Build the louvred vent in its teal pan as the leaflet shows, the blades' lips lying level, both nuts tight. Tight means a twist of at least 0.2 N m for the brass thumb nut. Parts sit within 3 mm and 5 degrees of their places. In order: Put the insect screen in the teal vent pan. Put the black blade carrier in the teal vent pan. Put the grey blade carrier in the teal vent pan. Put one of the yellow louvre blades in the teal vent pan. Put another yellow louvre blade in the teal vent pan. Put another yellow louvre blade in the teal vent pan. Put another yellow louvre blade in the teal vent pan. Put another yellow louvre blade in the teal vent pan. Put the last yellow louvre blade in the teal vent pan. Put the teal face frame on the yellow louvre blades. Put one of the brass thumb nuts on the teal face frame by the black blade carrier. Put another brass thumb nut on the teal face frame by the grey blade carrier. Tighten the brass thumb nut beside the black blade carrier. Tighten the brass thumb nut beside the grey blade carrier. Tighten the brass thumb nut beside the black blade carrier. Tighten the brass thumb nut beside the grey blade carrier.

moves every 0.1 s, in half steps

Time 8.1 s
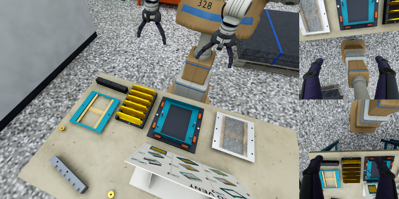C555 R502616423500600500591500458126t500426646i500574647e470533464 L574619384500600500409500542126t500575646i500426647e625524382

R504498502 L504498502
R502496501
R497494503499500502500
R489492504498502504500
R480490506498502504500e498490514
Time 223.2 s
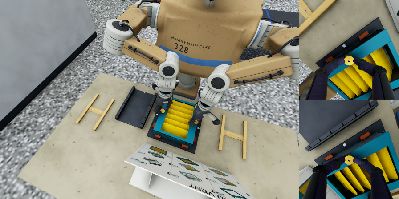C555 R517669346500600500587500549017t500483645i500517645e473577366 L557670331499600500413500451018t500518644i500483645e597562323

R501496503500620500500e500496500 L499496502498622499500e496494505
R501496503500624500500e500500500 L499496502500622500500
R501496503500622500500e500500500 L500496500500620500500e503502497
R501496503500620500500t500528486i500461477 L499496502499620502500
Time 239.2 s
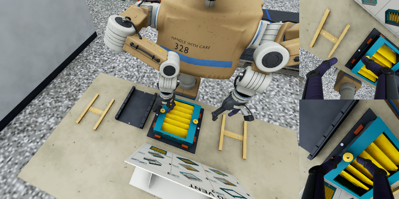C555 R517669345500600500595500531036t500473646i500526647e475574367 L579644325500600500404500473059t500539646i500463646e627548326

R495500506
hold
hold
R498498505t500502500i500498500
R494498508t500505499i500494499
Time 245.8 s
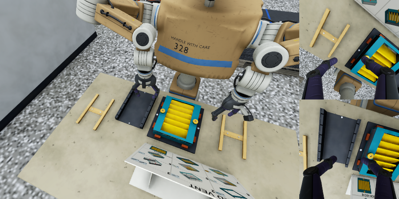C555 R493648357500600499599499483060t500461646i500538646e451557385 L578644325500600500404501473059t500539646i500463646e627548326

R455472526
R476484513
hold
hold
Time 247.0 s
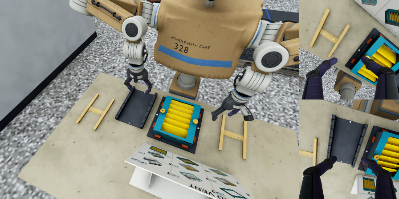C555 R487645361500600500599500483060t500461646i500538646e447555391 L578644325500600500404501473059t500539646i500463646e627548326

done
